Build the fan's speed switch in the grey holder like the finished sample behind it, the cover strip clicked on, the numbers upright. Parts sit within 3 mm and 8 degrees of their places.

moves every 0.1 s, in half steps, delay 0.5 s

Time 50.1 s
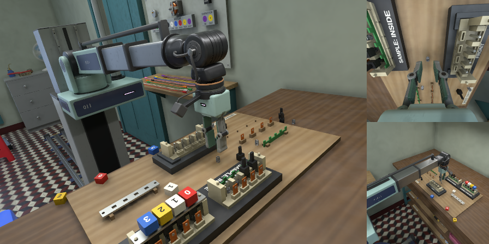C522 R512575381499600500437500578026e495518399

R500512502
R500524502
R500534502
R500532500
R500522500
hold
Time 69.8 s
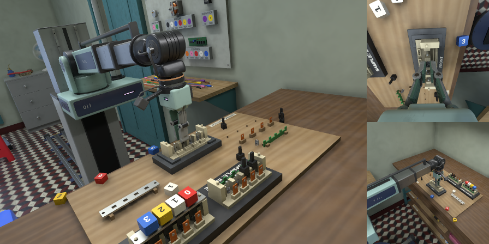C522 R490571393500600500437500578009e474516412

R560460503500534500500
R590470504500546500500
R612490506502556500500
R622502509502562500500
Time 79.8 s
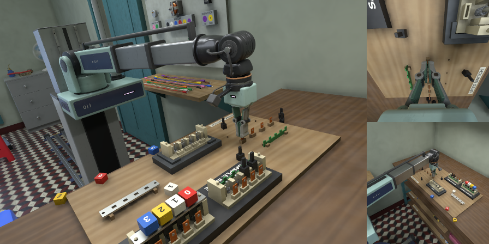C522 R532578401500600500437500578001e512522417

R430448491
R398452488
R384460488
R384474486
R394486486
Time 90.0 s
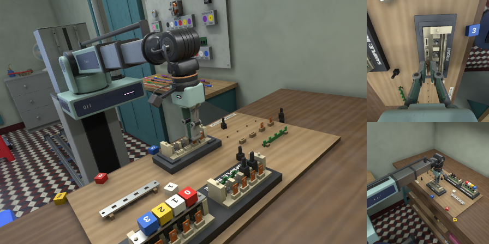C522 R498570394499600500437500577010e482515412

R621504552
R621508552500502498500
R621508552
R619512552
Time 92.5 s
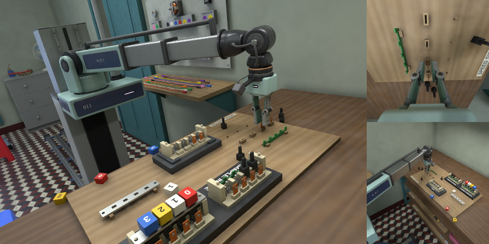C522 R550578416500600500437500578016e529522429

hold
hold
R500482500
R494464498
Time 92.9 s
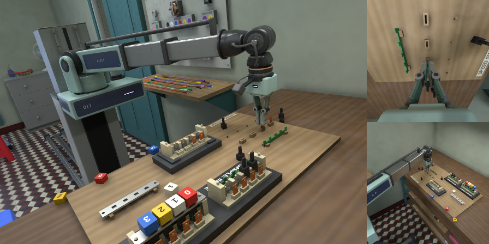C522 R550578416500600500437500578001e529522429

R470446485
R439440471
R409448456
R389462450
R381472446
R377476443
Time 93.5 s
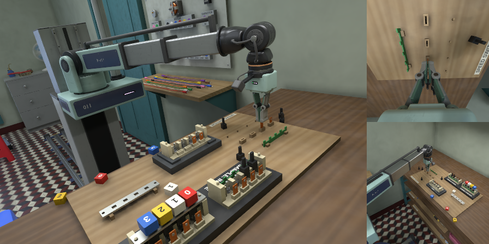C522 R549573415500600500437500578001e528518429

R377478443
R379478444
R379478444500498502500
R381482446
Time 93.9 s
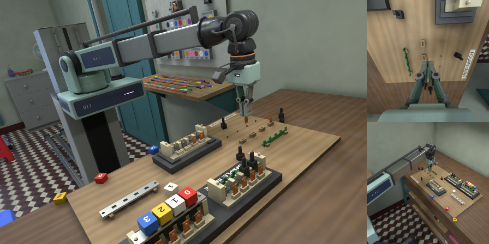C522 R532566407501600500437500578001e512511423

R389498450
R405518456
R437536471
R468542485
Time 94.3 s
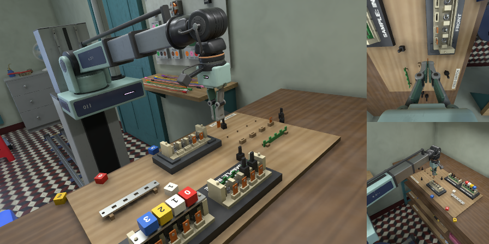C522 R511562398500600500437500578001e493508415

R490532496
hold
hold
hold
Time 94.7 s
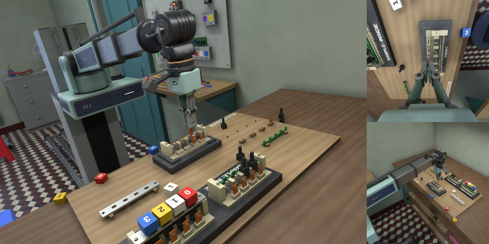C522 R494563390500600500437500577001e479509409

hold
R500502500
R500506500
R500510500
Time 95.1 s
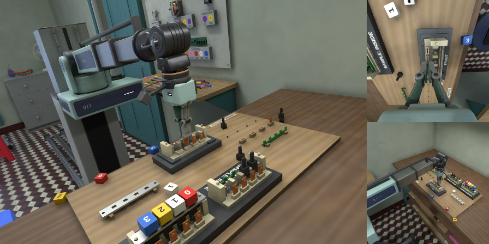C522 R493567389500600500437500577001e478513409

R500512500
R500512500
R500514500
R500516500
R500520500
R500524498
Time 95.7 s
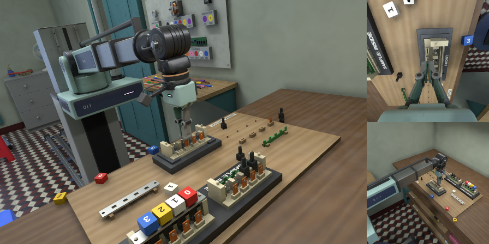C522 R493569389500600500437500577001e478514409

R500518498
R500518498
hold
hold
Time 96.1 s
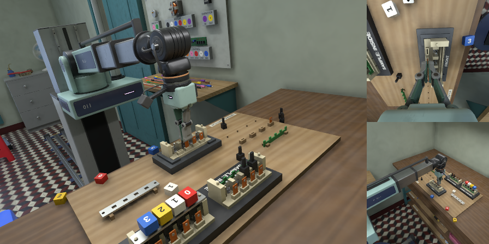C522 R493570389500600500437500577001e478514409

R500510498
R500504498500502500510
R500502498500502500504
R500500500
R498488502
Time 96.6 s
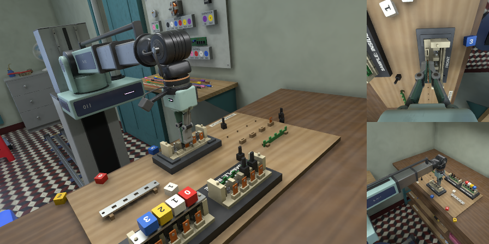C522 R493571389500600500437500577001e478516409

R504476504
R534464517500498500506
R567458533
R599468550500500500500
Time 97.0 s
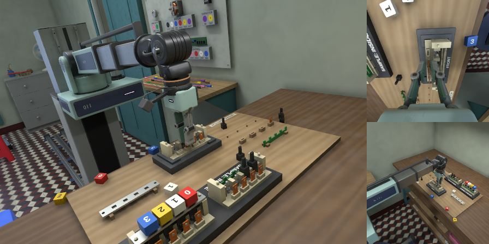C522 R493571389500600500437500578015e478516409

R615484558
R623498563
R627502565
R627504565
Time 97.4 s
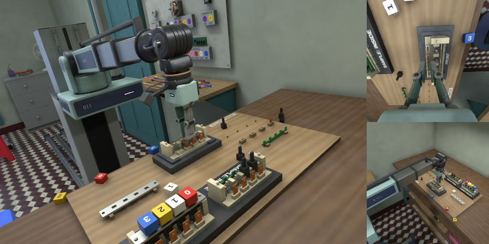C522 R498566392500600500437500578013e481512410

R627504565
R627504565
R627504565
R625508565
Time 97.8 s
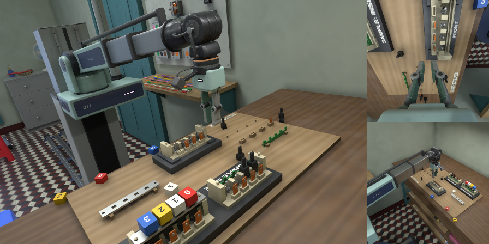C522 R515564400500600500437500578016e495510416

R619516562
R597532550
R569544535
R538536519
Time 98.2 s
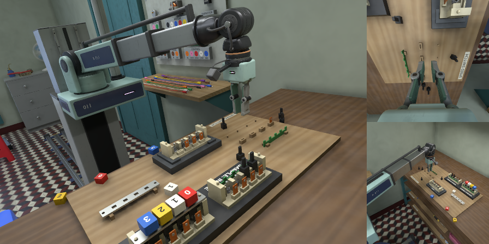C522 R536565411499600500437500578016e514510425

R516520508
hold
hold
hold
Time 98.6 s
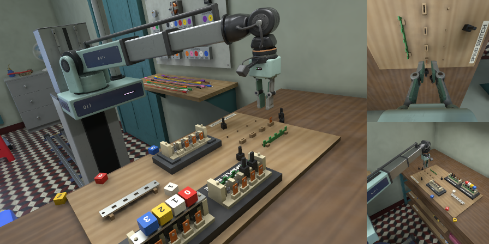C522 R555568421499600500437500578016e533512433

R500514500
R500526502
R500534502
R500532502
R500522500
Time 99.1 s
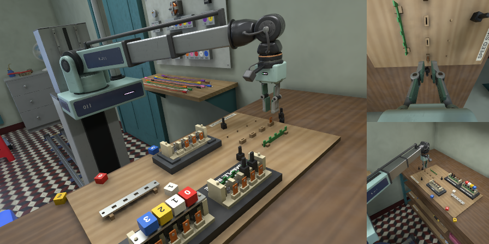C522 R559572423500600500437500578016e537516435

hold
hold
R500500500500500500484
hold
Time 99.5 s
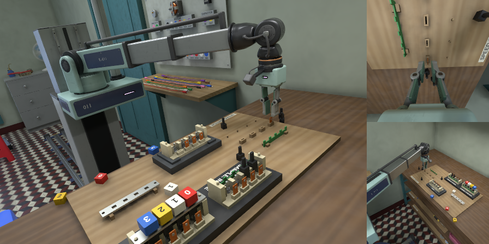C522 R559576423500600500437500578016e537520435

hold
hold
hold
hold
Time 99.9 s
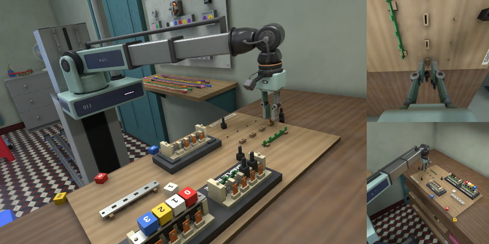C522 R559578423500600500437500578016e537522435

hold
hold
R500482500
R496464498
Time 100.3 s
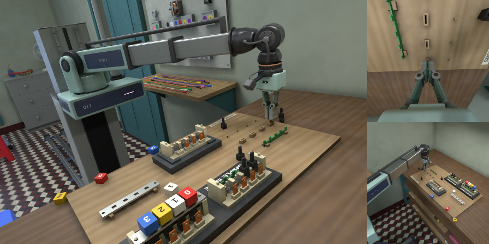C522 R559578423500600500437500578001e537522435

R474446485
R447442471
R417450456
R399466446
R391478442
R389484440
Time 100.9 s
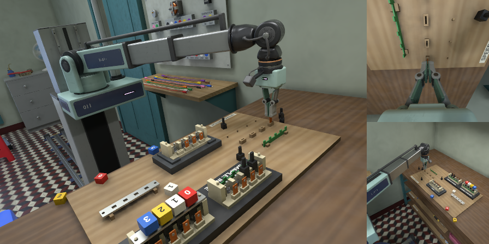C522 R558575423500600500437500578001e537520435

R387484440
R387486440
R387486440
R387486440
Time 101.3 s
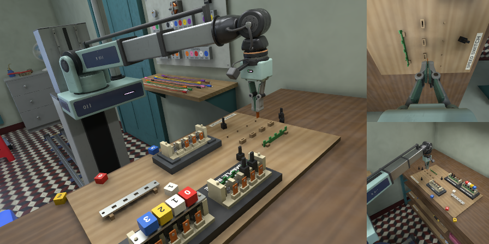C522 R543566414500600500437500578001e522512428

R387486440
R387486440
R387486440
R389490442
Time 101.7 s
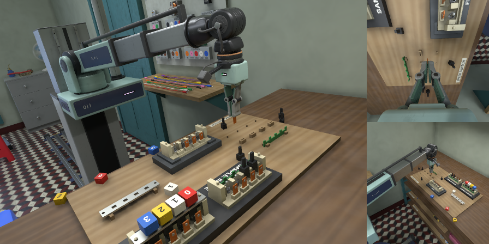C522 R523564404500600500437500578001e504509420

R399506446
R415524454
R445536471
R472540485
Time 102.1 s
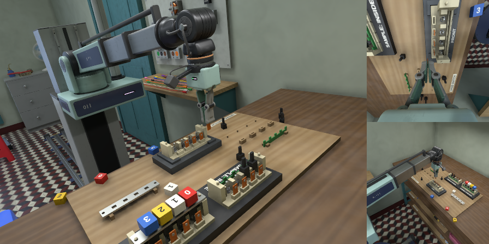C522 R507562395500600500437500578001e491508414

R490528496
hold
hold
hold
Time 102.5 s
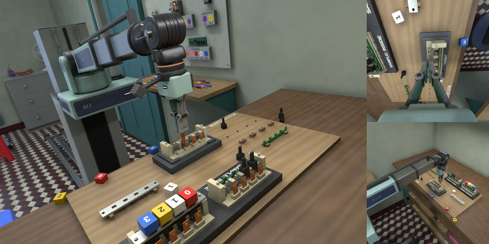C522 R489564386500600500437500578001e474510405

hold
R502504500
R500508500
R500512500
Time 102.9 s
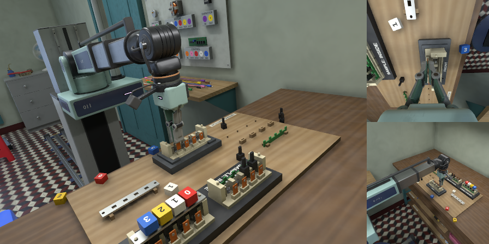C522 R488568385500600500437500578001e473513405

R500514500
R500514500
R500514500
R500516500
R500516500
R500520500
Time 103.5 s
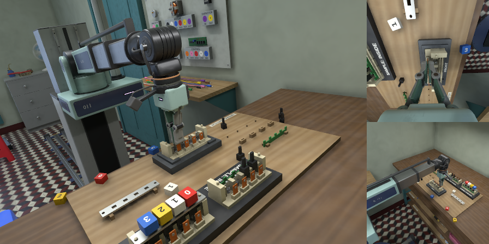C522 R488569385500600500437500578001e473514405

R500520500
hold
hold
R500510498
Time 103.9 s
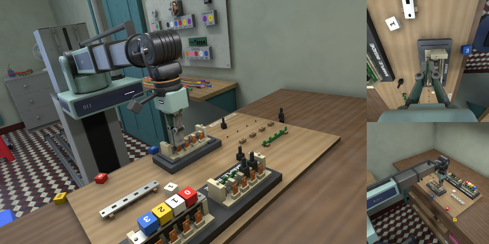C522 R488570385500600500437500578001e473515405

R500504498502500500510
R500502498502500500504
hold
R500492500
R506480502500496500540
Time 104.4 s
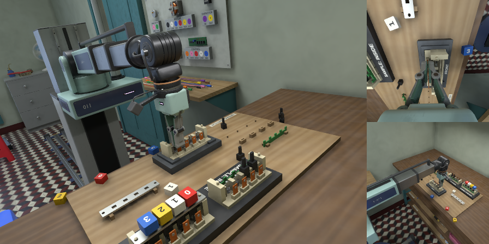C522 R488571385500600500437500578001e473516405

R534468509500478500540
R570468517500458500540
R604480524500438500540
R619494526500426500525
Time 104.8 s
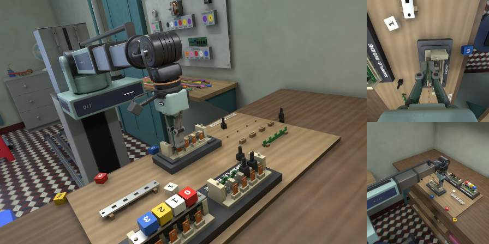C522 R488571385500600501437500578010e473516405

R625504529500416500500
R627508529500412500500
R627508531500410500500
R627508531500410498500
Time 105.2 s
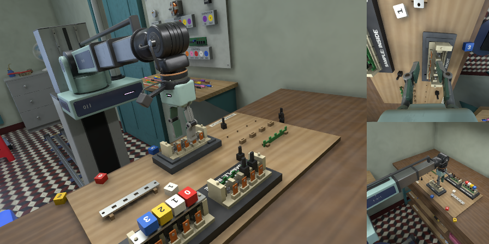C522 R497566388500600500423500564050e481512406

R625508531500410498500
R625510531500412498500
R625514531500414500500
R621520528500420500500
